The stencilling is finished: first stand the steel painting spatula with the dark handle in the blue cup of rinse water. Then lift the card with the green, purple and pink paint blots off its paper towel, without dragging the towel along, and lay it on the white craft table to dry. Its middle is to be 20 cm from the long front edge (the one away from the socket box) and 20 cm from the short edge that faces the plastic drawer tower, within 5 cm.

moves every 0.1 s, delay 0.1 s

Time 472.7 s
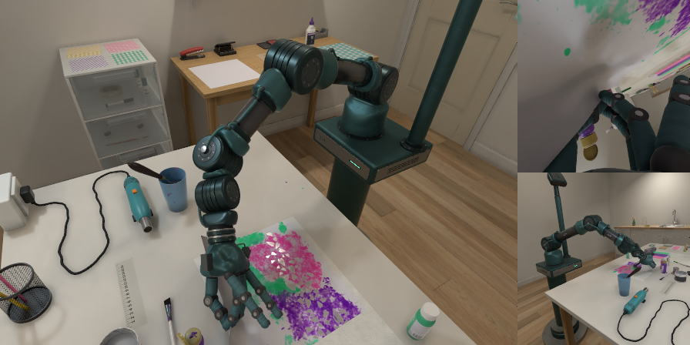C539 R482651327512562423589459481000t500494644i535590639m512501647r488500647l465592638

R501498501
R504492503498500500500l500497502
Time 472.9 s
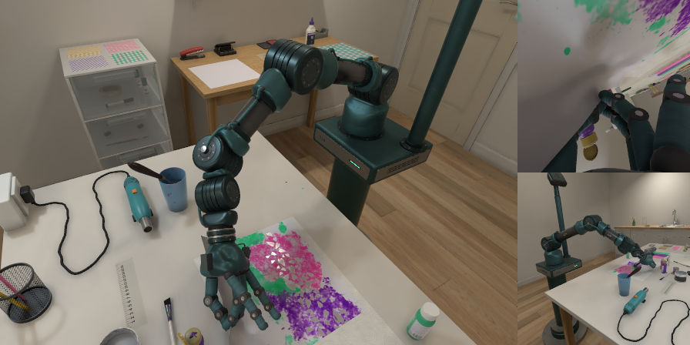C539 R482651327512562423589459481000t500494644i535586642m512501647r488500647l465589640

R508484505496499499500i500503498l500497502
R513476509494498499500
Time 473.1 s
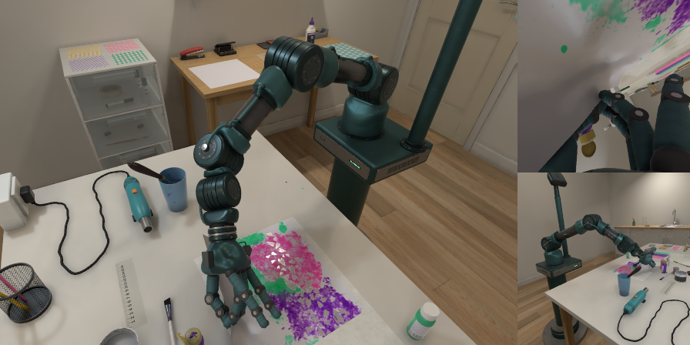C539 R484648328512560421589459482000t500494644i535585643m512501647r488500647l465588641

R516470511493498499500
R519464513490497499500
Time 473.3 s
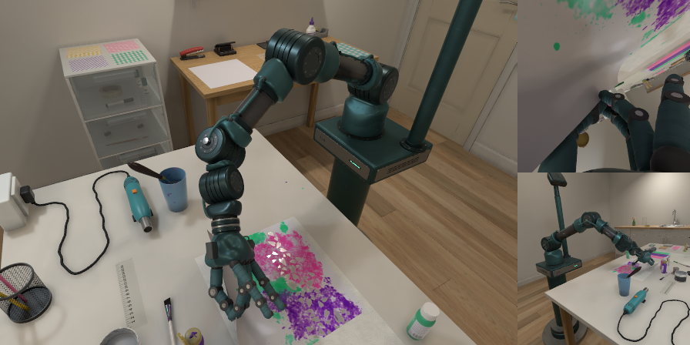C539 R487642330514557419589457486000t500494644i535585642m512501647r488500647l465586642

R521462514489497498500
R523459516488496498500
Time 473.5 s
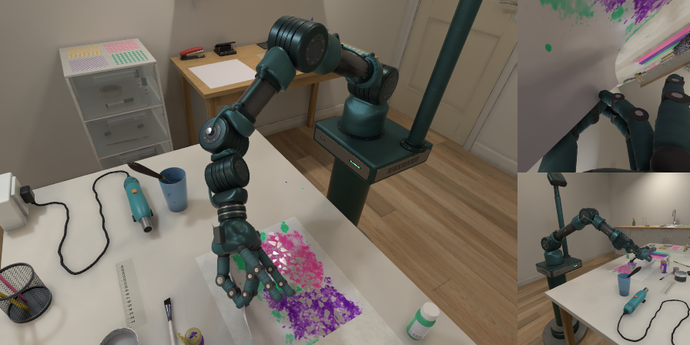C539 R491635333516550415589455491000t500495644i535585642m512501647r488500647l465586642

R525457517487496498500
R527456519489496498500
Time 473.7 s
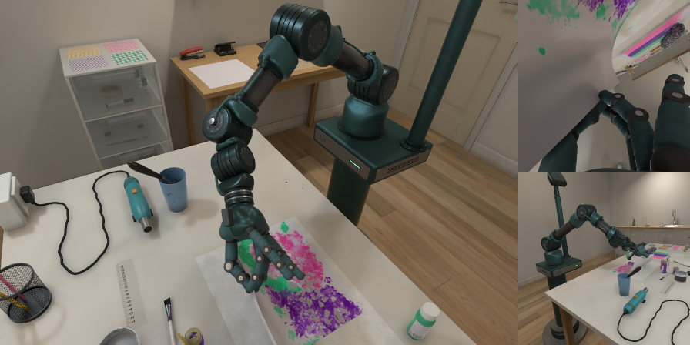C539 R496626336519542411589454497000t500495644i535586642m512501647r488500647l465586642

R528456519493497498500
R529456519
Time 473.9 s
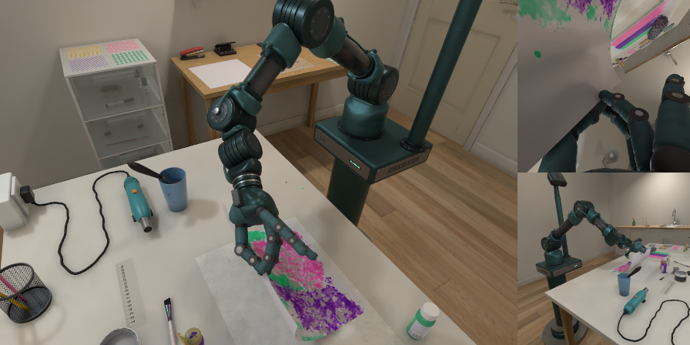C539 R501617340521537410588453501000t500495644i535586642m512501647r488500647l465586642

R530458519
R532459520
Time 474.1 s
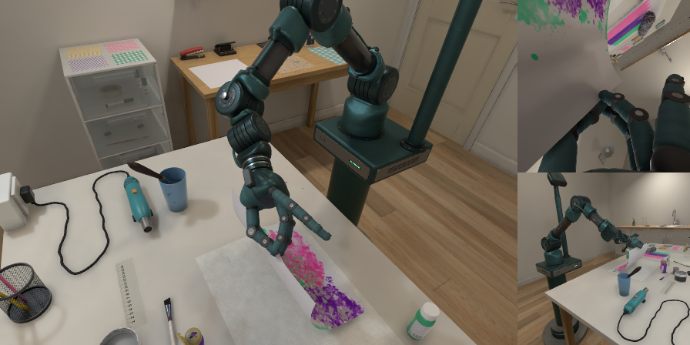C539 R507608344521536409588452502000t500495644i535586642m512501647r488500647l465586642

R533460521
R533461521
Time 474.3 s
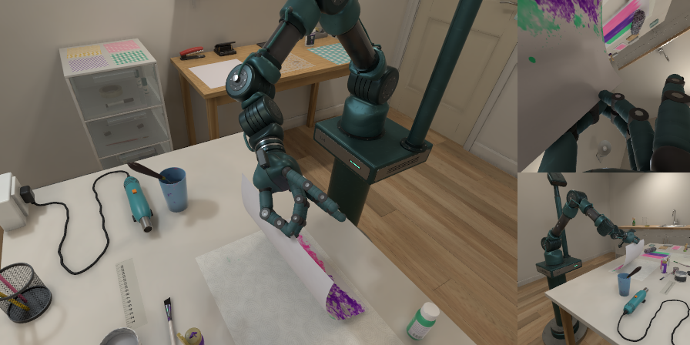C539 R514600348521536409588452502000t500495644i535586642m512501647r488500647l465586642

R533461521
R532460520
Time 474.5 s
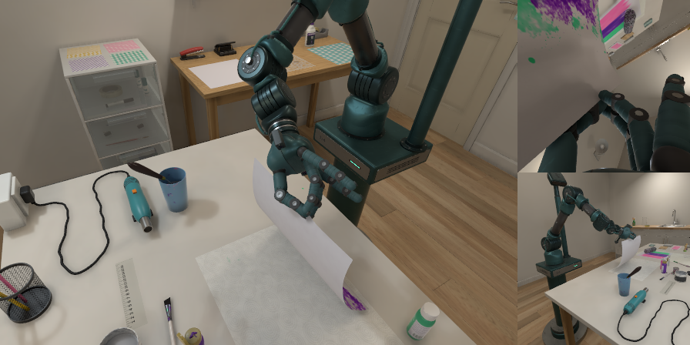C539 R520593352521536409588452502000t500495644i535586642m512501647r488500647l465586642

R530459519
R526464516500500500500
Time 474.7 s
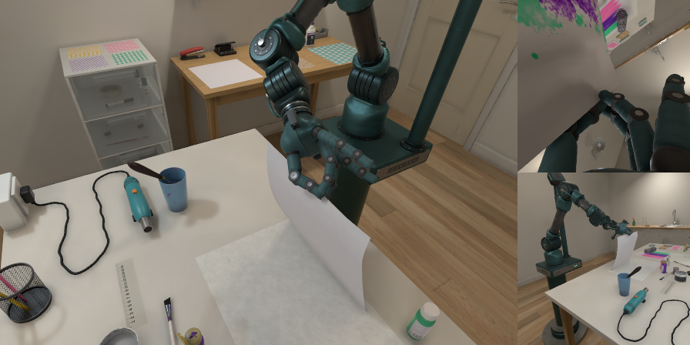C539 R526585356521536409588452502000t500495644i535586642m512501647r488500647l465586642

R519472512
R510485506
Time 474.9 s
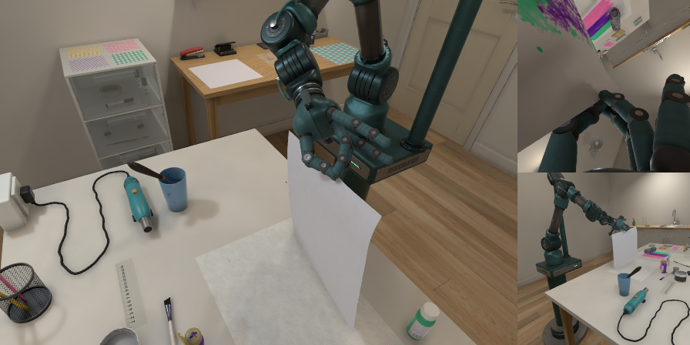C539 R530579359521536409588453501000t500495644i535586642m512501647r488500647l465586642

hold
hold
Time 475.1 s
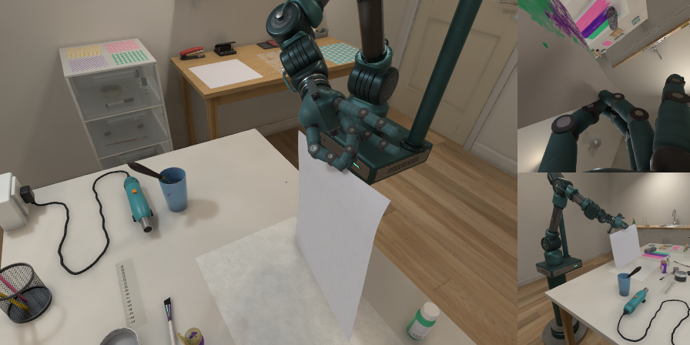C539 R531577359521536409588452501000t500495644i535586642m512501647r488500647l465586642

R500500500m500487493
hold
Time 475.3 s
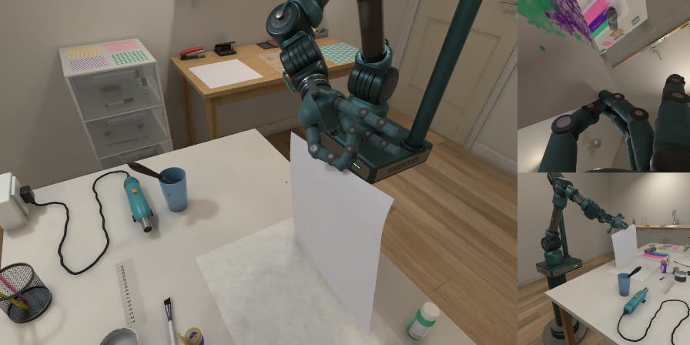C539 R531577359521536409588452502000t500495644i535586642m512501647r488500647l465586642

hold
hold
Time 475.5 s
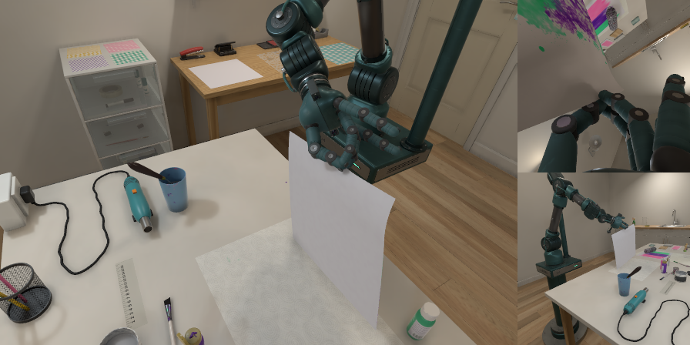C539 R531577359521536409588452502000t500495644i535586642m512501647r488500647l465586642

hold
hold
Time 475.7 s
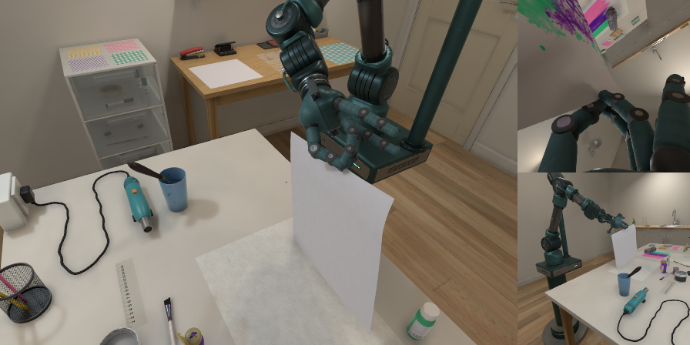C539 R531577359521536409588452502000t500495644i535586642m512501647r488500647l465586642

hold
hold
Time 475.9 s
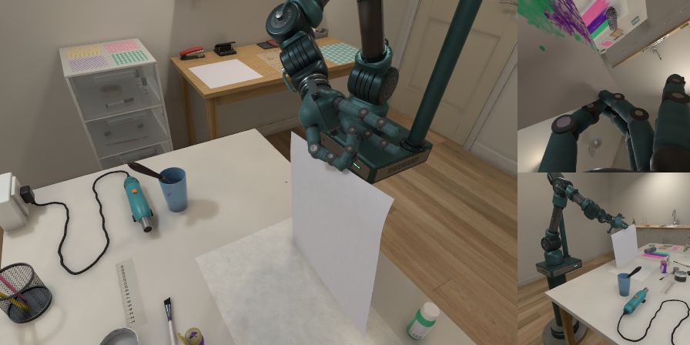C539 R531577359521536409588452502000t500495644i535586642m512501647r488500647l465586642

hold
hold
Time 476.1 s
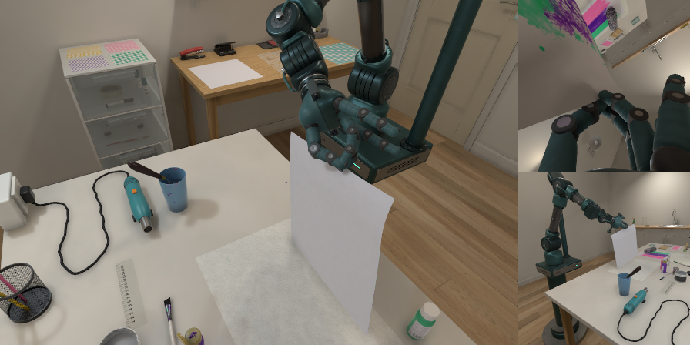C539 R531577359521536409588452502000t500495644i535586642m512501647r488500647l465586642

hold
hold
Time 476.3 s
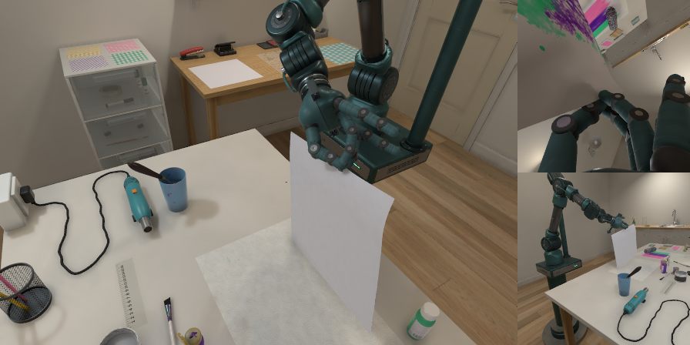C539 R531577359521536409588452502000t500495644i535586642m512501647r488500647l465586642

hold
hold
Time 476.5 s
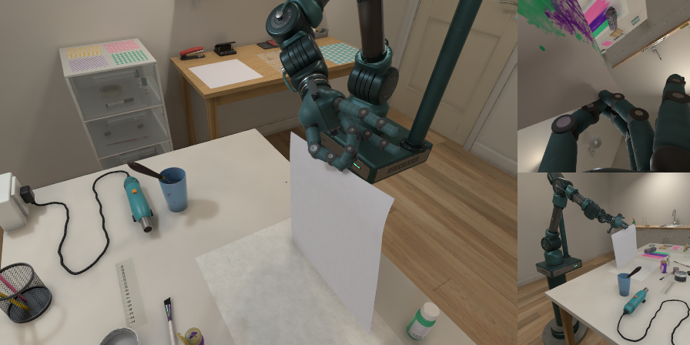C539 R531577359521536409588452502000t500495644i535586642m512501647r488500647l465586642

hold
hold
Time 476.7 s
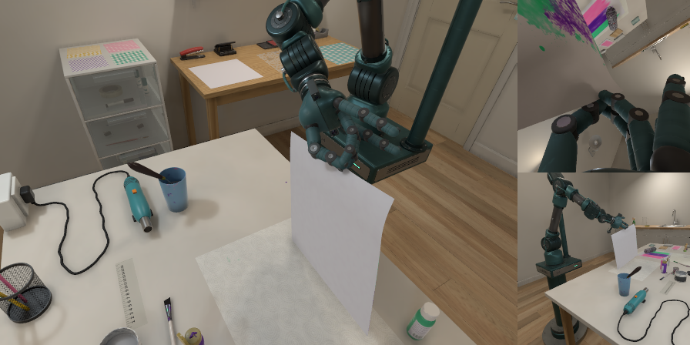C539 R531577359521536409588452502000t500495644i535586642m512501647r488500647l465586642

R497494505500502500500
R493488511501506499500
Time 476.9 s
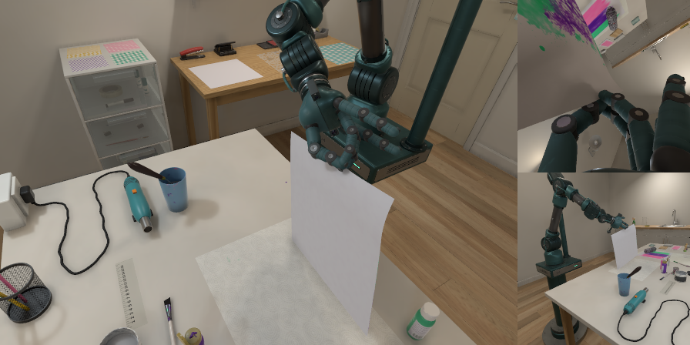C539 R531577360521536409588452501000t500495644i535586642m512501647r488500647l465586642

R488483518501510498500
R484484523501513497500
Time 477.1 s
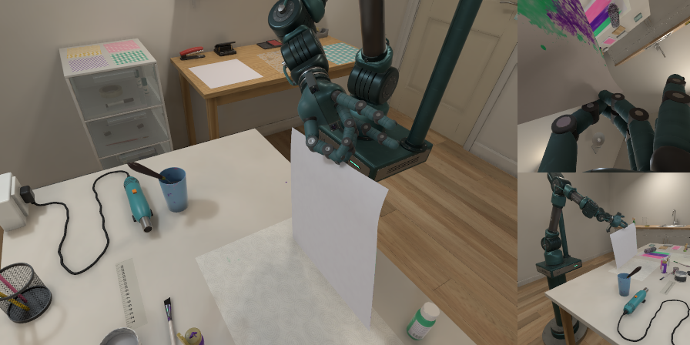C539 R529573363515537408587451495000t500495644i535586642m512501647r488500647l465586642

R481489529501518496500
R479495533502522496500
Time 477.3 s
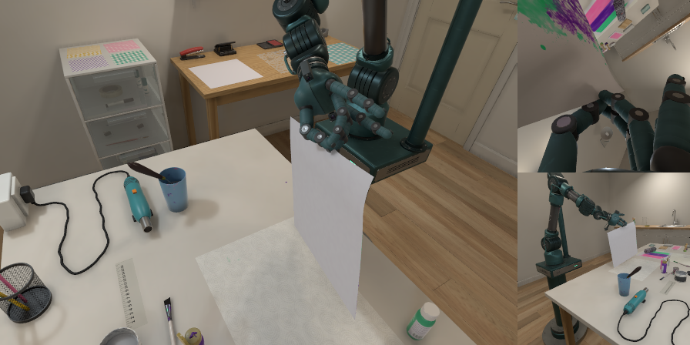C539 R525571369506537407585449485000t500495644i535586642m512501647r488500647l465586642

R478499535503524496500
R477501535503525495500
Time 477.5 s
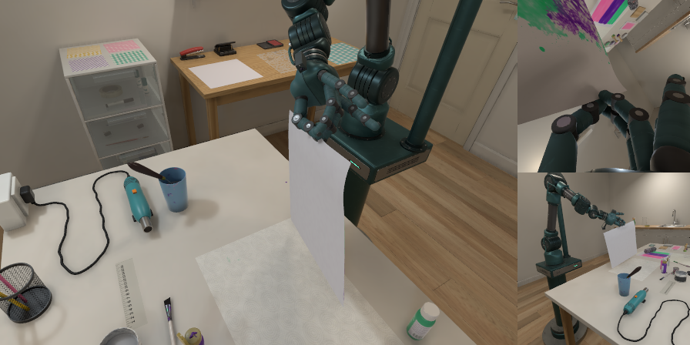C539 R520570376492539408580447471000t500495644i535586642m512501647r488500647l465586642

R477502534502525495500
R477503534502525495500
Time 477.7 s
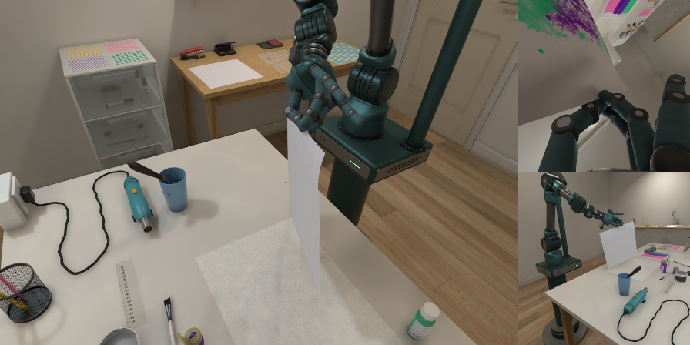C539 R515571382479540411572445458000t500495644i535586642m512501647r488500647l465586642

R477503534503525495500
R477502534503525495500
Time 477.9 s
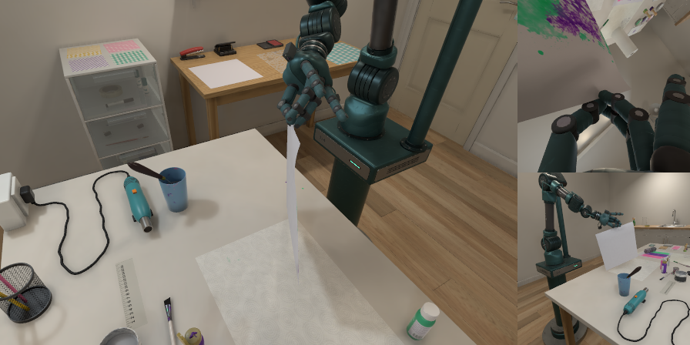C539 R510571389466543416561443446000t500495644i535586642m512501647r488500647l465586642

R477502534503525496500
R476502534503525496500
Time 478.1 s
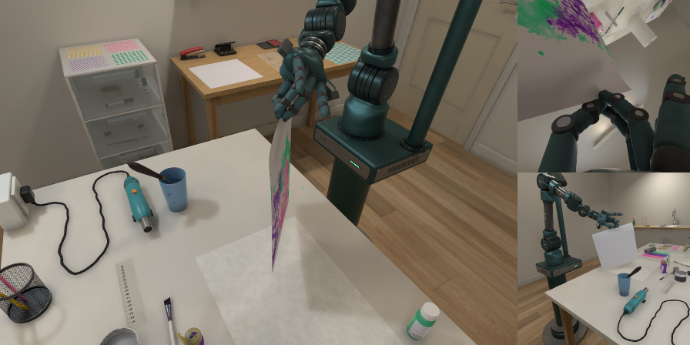C539 R505572396454545424550442435000t500495644i535586642m512501647r488500647l465586642

R476502534503525495500
R476501533502525495500
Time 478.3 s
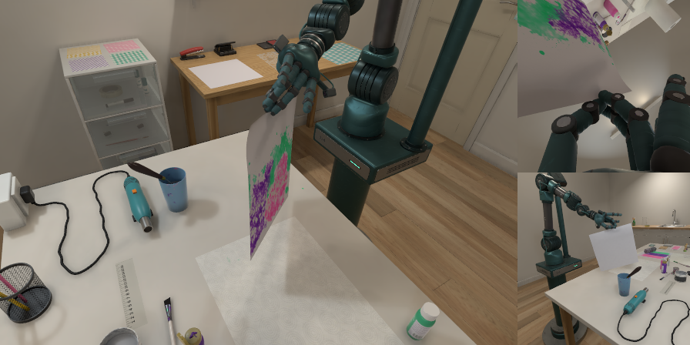C539 R500572403443548433536442427000t500495644i535586642m512501647r488500647l465586642

R476501534502526495500
R477502532502525496500
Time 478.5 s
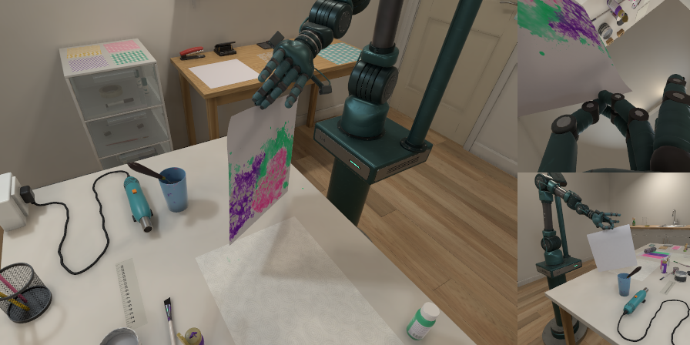C539 R495573410435551444521442422000t500495644i535586642m512501647r488500647l465586642

R480501527502521496500
R484502520502516497500t500515492
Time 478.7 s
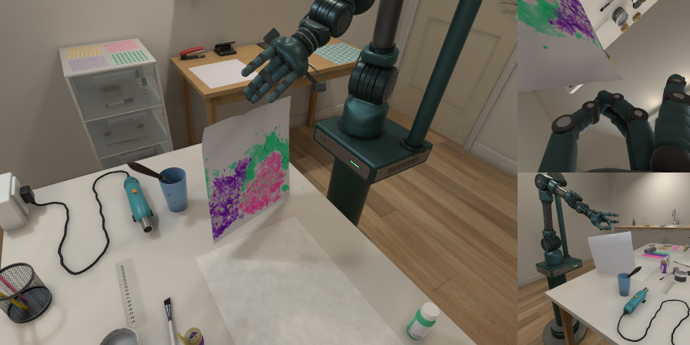C539 R491573416428553455508442419000t500495644i535586642m512500646r488501647l465586642

R491501511502510498500
hold
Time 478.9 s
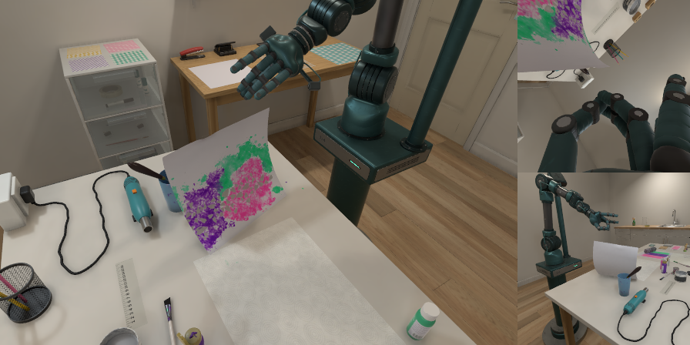C539 R489573419426555461501443418000t500495644i535586642m512500646r488501647l465586642

Rt500499500i500508495m500504500r500503500l500506496
Ri500511492l500509493
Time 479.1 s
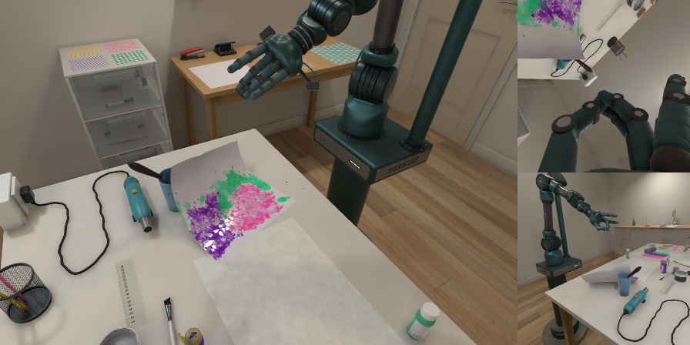C539 R489573419426555462500443418000t500495644i535588641m512500647r488501647l465587641

Ri500512491l500511492
Ri500509493l500509493
